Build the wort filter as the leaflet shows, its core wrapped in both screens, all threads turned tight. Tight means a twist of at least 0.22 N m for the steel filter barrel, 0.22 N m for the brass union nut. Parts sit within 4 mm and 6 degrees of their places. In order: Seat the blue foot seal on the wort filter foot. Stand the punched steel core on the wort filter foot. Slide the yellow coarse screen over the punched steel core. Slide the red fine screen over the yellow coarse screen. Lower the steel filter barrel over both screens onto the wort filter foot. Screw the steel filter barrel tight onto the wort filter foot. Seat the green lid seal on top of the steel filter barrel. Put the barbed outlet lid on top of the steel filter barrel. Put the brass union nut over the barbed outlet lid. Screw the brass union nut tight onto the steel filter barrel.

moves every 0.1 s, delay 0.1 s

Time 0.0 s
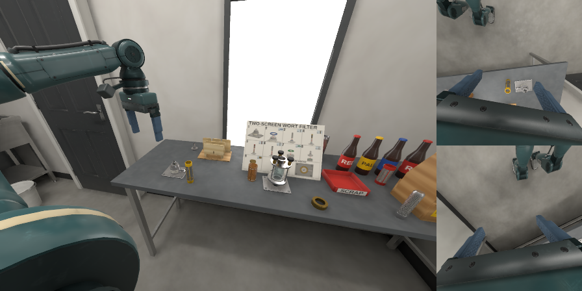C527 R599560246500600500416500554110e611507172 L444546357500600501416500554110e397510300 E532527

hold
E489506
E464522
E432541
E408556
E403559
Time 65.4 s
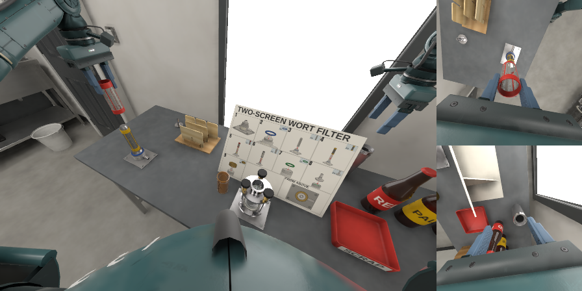C545 R625575342501600500541500591075e623520267 L406557369501600501461501408040e396527298 E503545

R525536504500504500500 L493528497
R523533504500504500500 L495519498
R518525503501503500500 L498509499
R512517502501502499500
R506509501 L500500500
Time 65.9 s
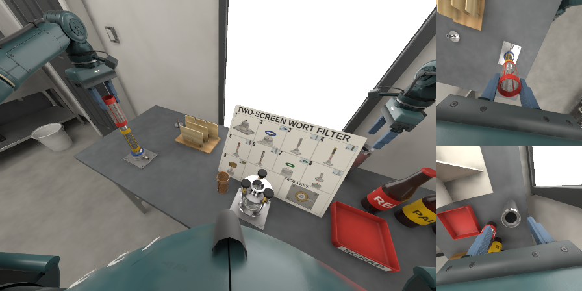C545 R636590344501600500547500589075e623527270 L404566368501600501461501408040e393532296 E503545

hold
hold
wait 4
R499499500
hold
hold
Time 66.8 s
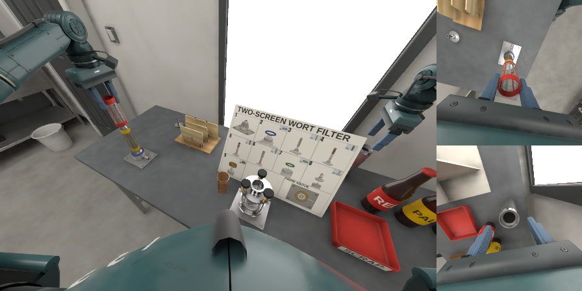C545 R636591344501600500547500588075e623527271 L404567368501600501461501408040e393532296 E503545

hold
L499504500
L498508501
L498511501
L499511501
L500511500e498502499
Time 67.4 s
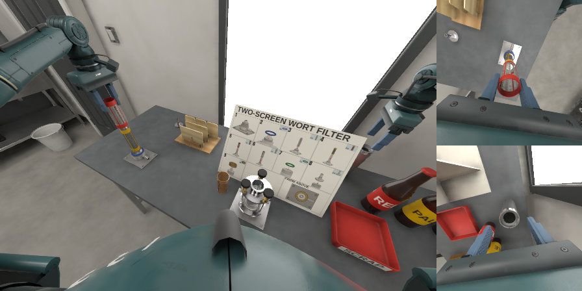C545 R636591344501600500547500588075e623527271 L403570368501600501461501408040e392534296 E503545

L500509500e498499498
L500505500e499500500
hold
hold
hold
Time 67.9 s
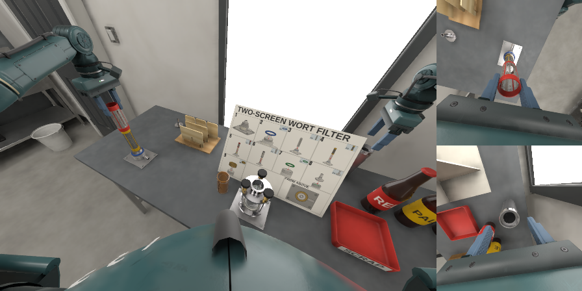C545 R636591344501600500547500588075e623527271 L403573368501600501461501408040e392534296 E503545

R500510500 L500510500
R500520500 L500520500
R500529500 L500525500
R500532500500500500489 L500525500
R501532500 L500526500
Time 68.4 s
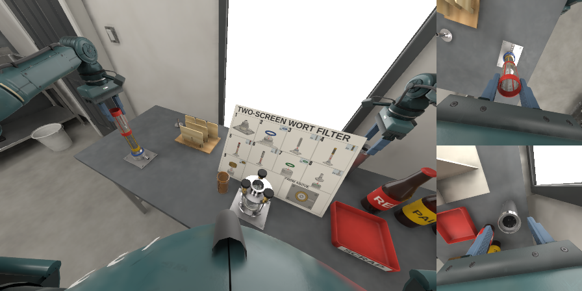C545 R636600344501600500547500588074e623531272 L403582368501600501461501408040e391539295 E503545

R500528501 L500526500
R500521501 L500526500
R500513500500500500477 L499526500
R500506499 L499525500
R500502500 L500522500
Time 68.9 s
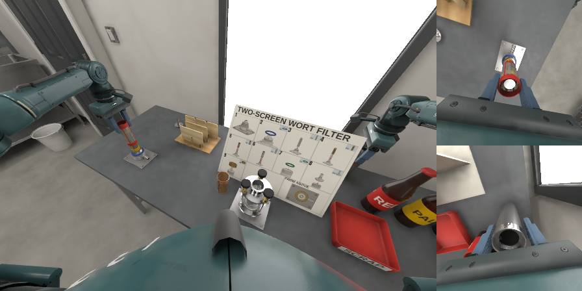C545 R636612344501600499547500588051e622535274 L403596369501600501461501408040e390545294 E503545

L501517500
L501512500
L500506500
R500499500 L500501500500500500516
R500488500
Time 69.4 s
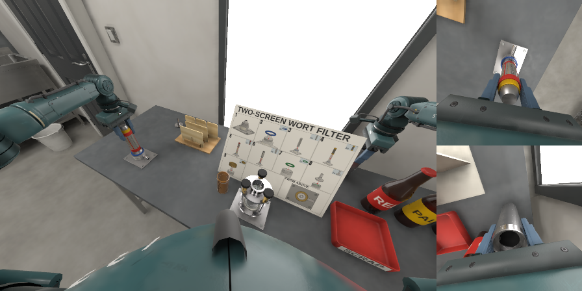C545 R636612344501600500547500588050e622535274 L403603369501600501461501408040e390547294 E503545

R500474500
R500458500
R499447500 L499498500
R499443500 L500489500e499493499
R500443500 L500476500e499488500
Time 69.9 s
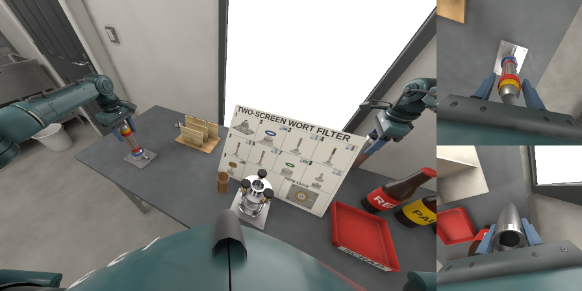C545 R636596344501600499547500588050e623530271 L403603369501600501461501408056e390547294 E503545

R500444500 L500462499e499483501
R499444500 L501454499500501500500
R499444500 L506456497500505500500
R498444500 L513463496500510500484
R493446500 L519470494500514500500
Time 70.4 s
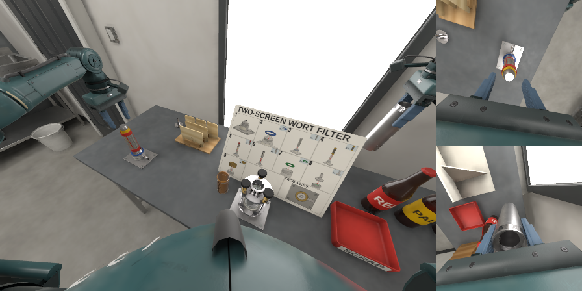C545 R637566344501600500547500588050e620519271 L404583368501600501458501409056e390539294 E503545

R486448500 L522474493500517500500
R478454499500496500500 L524476492500518500500
R470461498500491501500e489480499 L524476492500518500500
R464471497500487500500 L524476492500518500500
R459479497500484500500 L524476492499517500500
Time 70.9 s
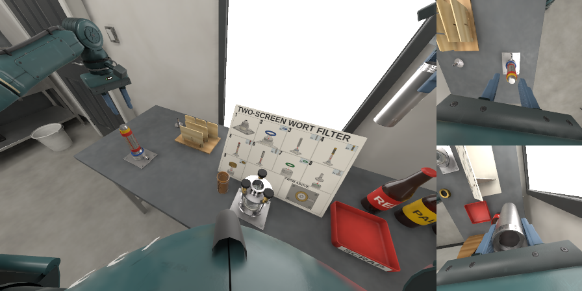C545 R627540344501600500541500591050e614508274 L416568364500600501432501426040e391534295 E503545

R457488498500482500500 L521479493499515500500e507487504
R455494498500481500500 L517483495500513500500e505486502
R455497498500481500500 L509491497500508500500e503491501
R454498498500481501500 L503497499
R454500500500482501500
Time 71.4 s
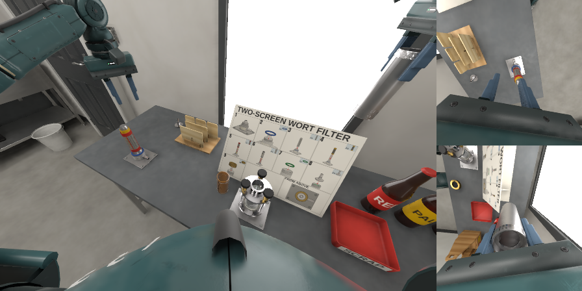C545 R604534343502600500509500600050e612504272 L426558361500600501416501446040e394528297 E503545

R454501502500482500500
R455500504500482500500
R455499505500481500500e484494513
R454500507500481500500e480493515
R453500509500482500500e477494517
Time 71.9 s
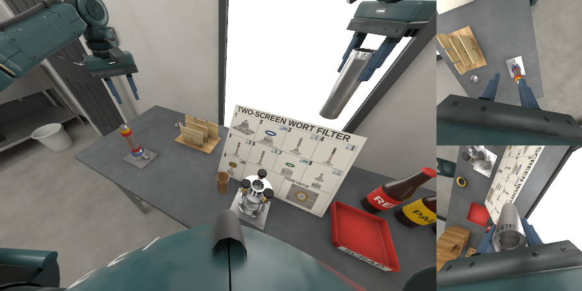C545 R579535344501600500474500596050e607502278 L426558361500600501416501446040e395528297 E503545

R452500510500482500500e474495519
R453500512500482501500e471497520
R453500514500482501500e467498521
R454500516500482500500e463499521
R454499517501482500500e460501520
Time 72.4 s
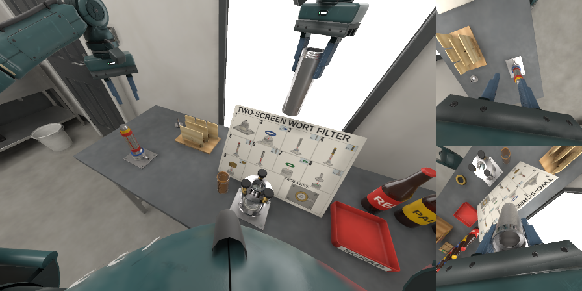C545 R550536351500600500439500580050e587500291 L426558361500600501416501446040e394528297 E503545

R454500517501482500500e457503518
R454500517500481500500e452505517
R456500516500482500500e450505514
R464500513500486500500
R474499509501489500500
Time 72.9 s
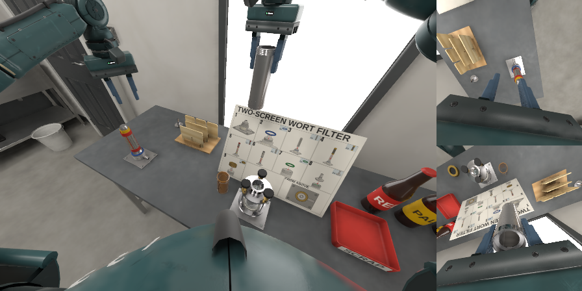C545 R528536359501600500418501557050e567502298 L426558361500600501416501446040e395528297 E503545

R486499505501494500500
hold
hold
hold
hold
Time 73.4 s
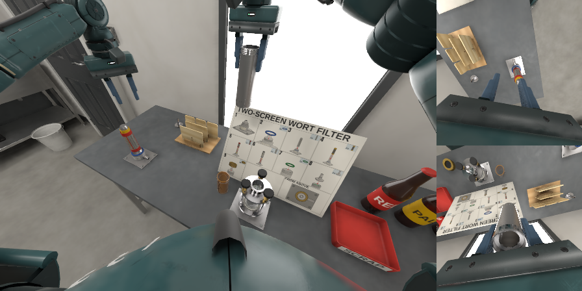C545 R521537362501600501412500548050e557504300 L426558361500600501416501446040e395528297 E503545

hold
B500501501
B501504503
B503509507
B504514511
B505519515
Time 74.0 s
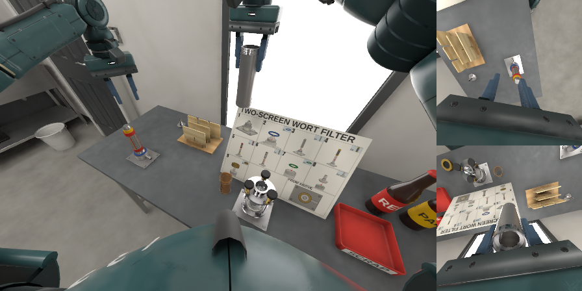C545 R521537362501600501412500548050e558504299 L426558361500600501416501446040e395528297 E503545

B507523518
B508527520
B508530523
B509532525
B510534527
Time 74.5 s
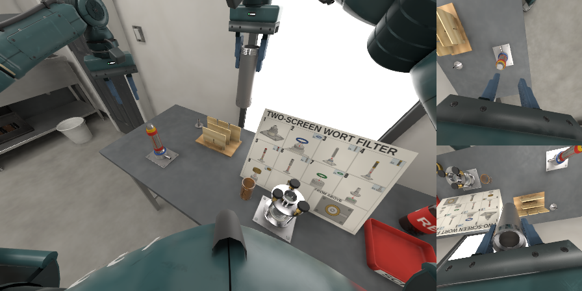C545 R521537362501600501412500548050e557504300 L426558361500600501416501446040e395528297 E503545

B510536528
B510537529
B510537529
L500500499 B510537529
B509536528
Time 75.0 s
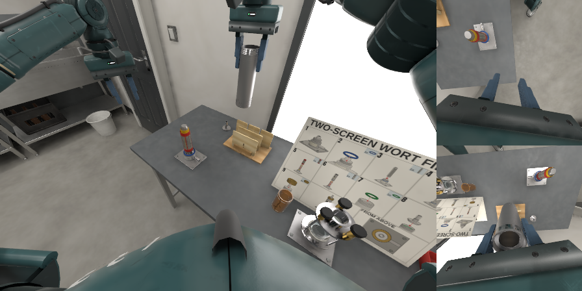C545 R521537362501600501412500548050e557504300 L426558361500600501416501446040e394528297 E503545

B509534526
B509531524
B508528522
B507525520
B506521517
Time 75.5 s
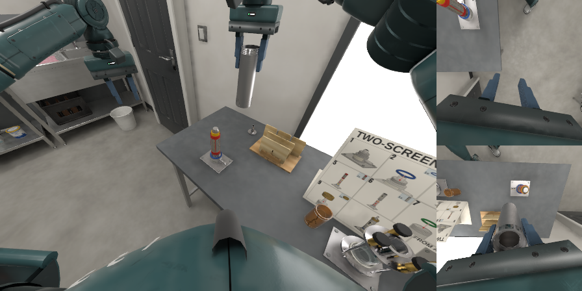C545 R521537362501600501412501548050e559504299 L426558361500600501416501446040e396528297 E503545

B505517513
B504513509
B502508506
hold
hold
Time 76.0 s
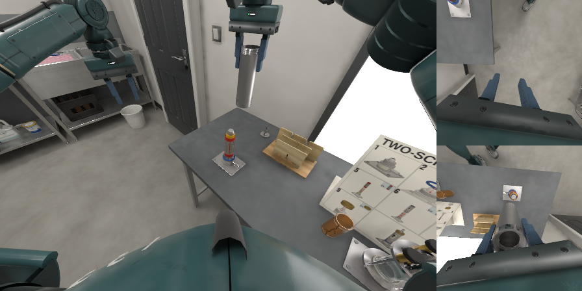C545 R521537362501600501412501548050e557504300 L426558361501600501416501446040e395528297 E503545

hold
hold
hold
hold
hold
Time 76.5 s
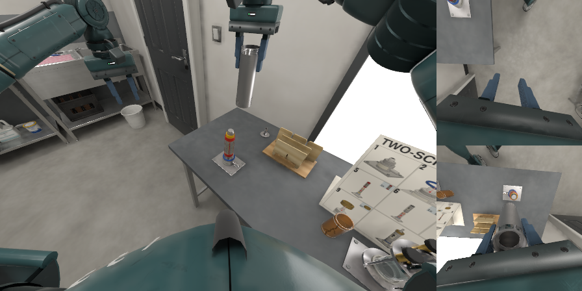C545 R521537362501600501412500548050e557504300 L426558361500600501416501446040e395528297 E503545

hold
R497507499500496500500
R493517498500492500500
R490526498500489500500
R487531498500486500500
R486534497500485500500
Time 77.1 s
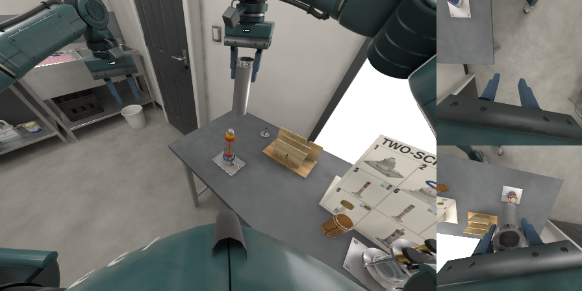C545 R517546361501600501407500536050e560506301 L426558361500600501416501446040e394528297 E503545

R487532497500485500500
R490526498500488500500
R492519498500491500500
R495509499
hold
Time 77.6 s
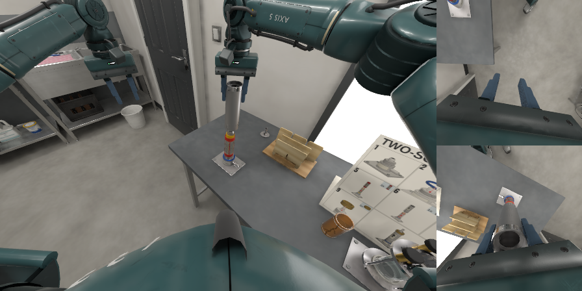C545 R512561360501600501401501514050e561513304 L426558361500600501416501446040e395528297 E503545

R500498499500500500500
hold
hold
R500504500
R500511500
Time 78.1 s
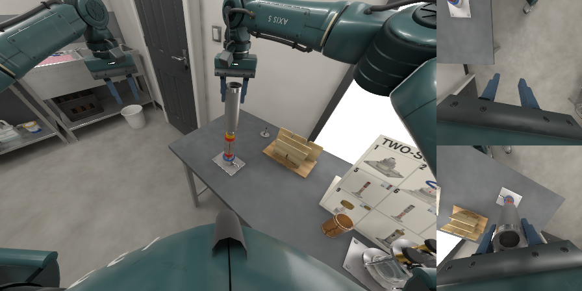C545 R511561360501600501401501514050e561513304 L426558361500600501416501446040e395528297 E503545

R500514500
R500513500
R500513500
R500514500
R500519500
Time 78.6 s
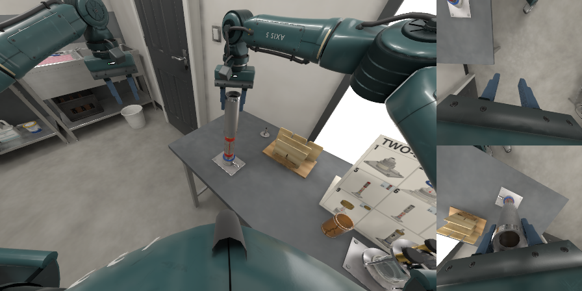C545 R511569360501600501401500514050e563517305 L426558361500600501416501446040e395528297 E503545

R500524500
R500529500
R500533499e503511502
R501534499
R501533500
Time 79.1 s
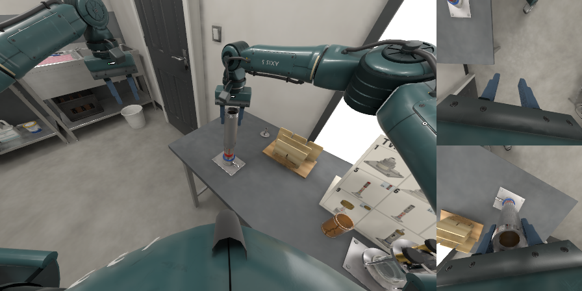C545 R511587360500600501401500514050e564524307 L426558361500600501416501446040e395528297 E503545

R500530500
R500524499
R500516499
R500510500500502500500
R500504500500512500500
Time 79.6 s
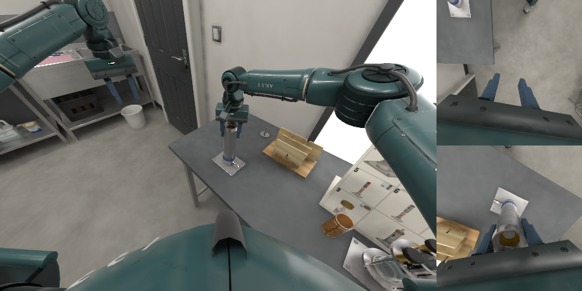C545 R512599360500600501401500514050e565530308 L426558361500600501416501446040e395528297 E503545

R499500501501525500500
R499500501500540500500
R499500501501550500500
R499500501501555501500
R499500501501556501500e498494500
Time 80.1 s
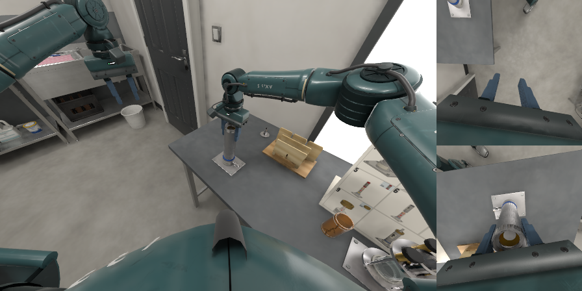C545 R512599360501600500439500579050e564529308 L426558361500600501416501446040e394528297 E503545

R499500501501555501504
R499500501501555501500
R499500501501556501500
R499500501501555501500e497492499
R499499501501555501500
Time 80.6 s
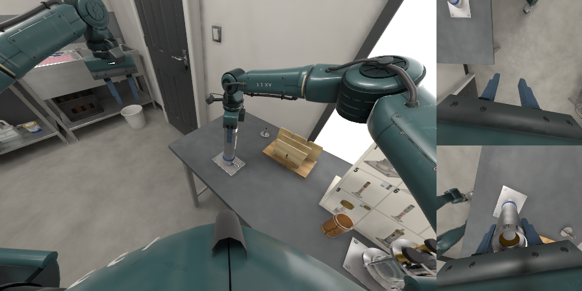C545 R512599360501600500538500593050e562526308 L426558361500600501416501446040e394528297 E503545

R499499501501555501500
R499499501501556501500
R498499501501556500500
R498499501501555500500
R498499501501555500500
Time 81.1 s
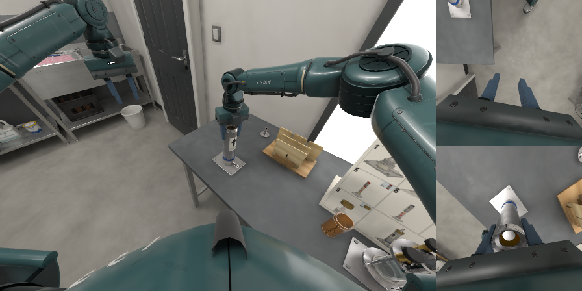C545 R512600360500600500597500524050e561524307 L426558361500600501416501446040e394528297 E503545

R498499501501555500500e494489497
R498499501501555500500
R498499501501556500500
R498499501501556501500e499498500
R497499501501555501500
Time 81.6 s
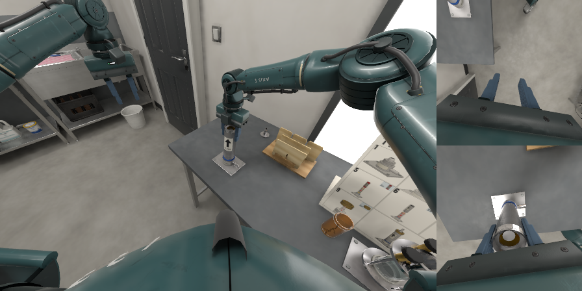C545 R512600360501600500569500428050e558520306 L426558361500600501416501446040e394528297 E503545

R498498501501555501500e501499500
R497498501501555501500
R497498501501554501500
R497498501501545501500
R497499501501529500510
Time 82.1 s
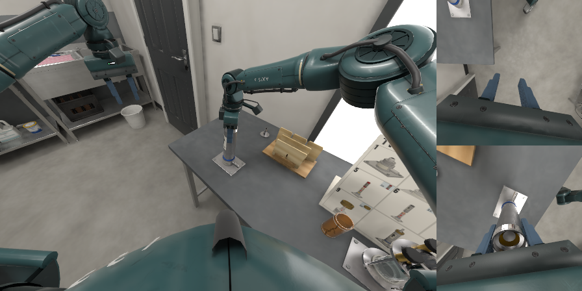C545 R512600360501600500469500405050e557519306 L426558361500600501416501446040e394528297 E503545

R497499501501495500507
R499500500501463500500
R501501500500448500500
R501501500500445499500
R501500500501445499500
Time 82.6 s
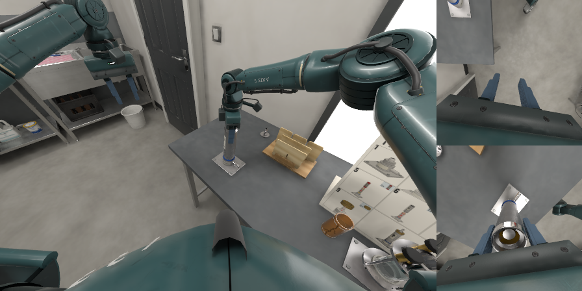C545 R511600360500600501517501401057e558520306 L426558361500600501416501446040e394528297 E503545

R501500500500444499500
R501500500500444500500
R500501500500445500500
R500501500500445499500
R500500500500445499500
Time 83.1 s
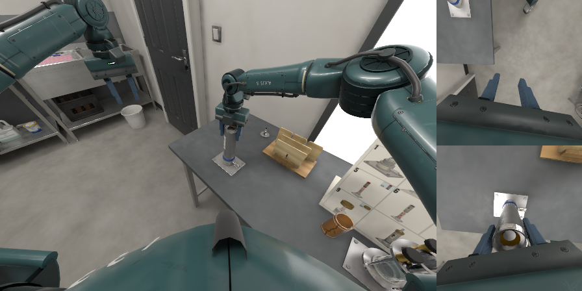C545 R511600360500600501594500465057e562524307 L426558361500600501416501446040e394528297 E503545

R500500500500445500500
R500500500500444500500
R501500500500444499500
R500500500500445499500
R500500500500445500500
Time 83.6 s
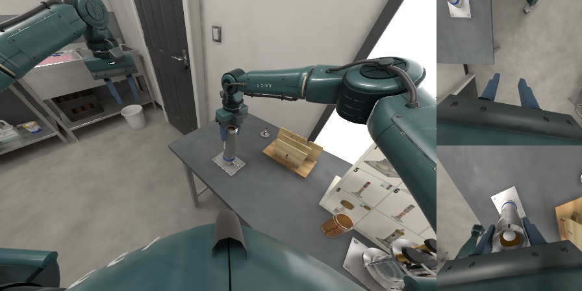C545 R511600360501600501570499571057e564528308 L426558361500600501416501446040e395528297 E503545

R500500500500445500500e502502500
R500500500500444500500
R500500500500444499500
R500501500500445499500
R500500500500445500500
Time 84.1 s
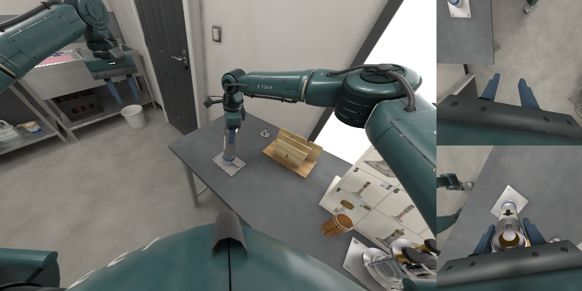C545 R512600360501600501483499599057e564530308 L426558361500600501416501446040e395528297 E503545

R501500500500445500500
R500500500500445499500
R500500500500444499500
R500500500500444500500
R501500500500445500500e500501501
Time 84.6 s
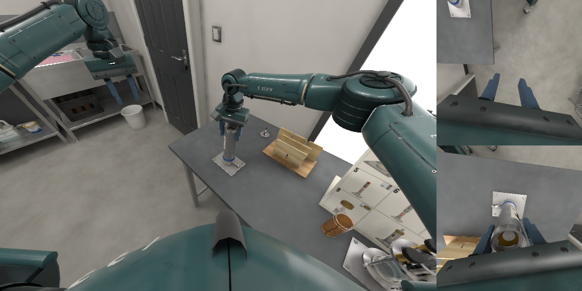C545 R512600360500600501403500525057e566533308 L426558361500600501416501446040e395528297 E503545

R500500500500445499500
R499500500500445499500
R500500500500449499500
R500500500500468500500
hold
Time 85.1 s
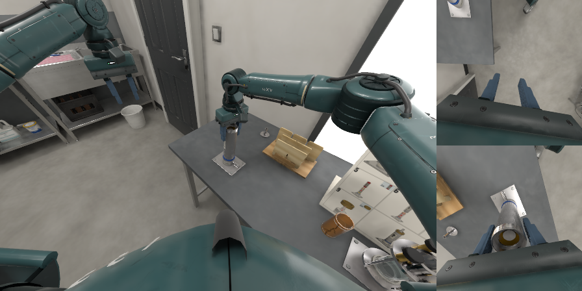C545 R511599360500600501420501440057e566534308 L426558361500600501416501446040e395528297 E503545

hold
R500500500500500500500
hold
R500500500500504500486
R500500500500523500500
R500500500500543500500
